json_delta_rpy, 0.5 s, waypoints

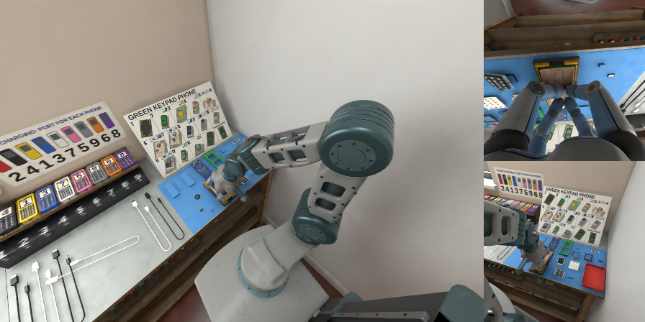R 377 -30 46, 38 14 -92, 56 76 34, 8, tips 0 -15 157, 17 0 158, 0 12 156, -14 0 156. Base. Camera 4 119 666, 54 -37 -76, -57 -82 0

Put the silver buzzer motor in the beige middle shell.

{"arm": {"position": {"x": 0.1, "y": 0.0, "z": -0.1}, "grip": 0.11, "thumb": {"thumb_x": 0.0, "thumb_y": -4.1, "thumb_z": 0.1}, "index": {"index_x": 2.0, "index_y": 0.0, "index_z": 0.0}, "middle": {"middle_x": 0.0, "middle_y": 7.1, "middle_z": 1.1}, "ring": {"ring_x": -5.1, "ring_y": 0.0, "ring_z": 1.0}}, "base": {"forward": 0.1, "left": 0.0, "turn_left": 0.0}}
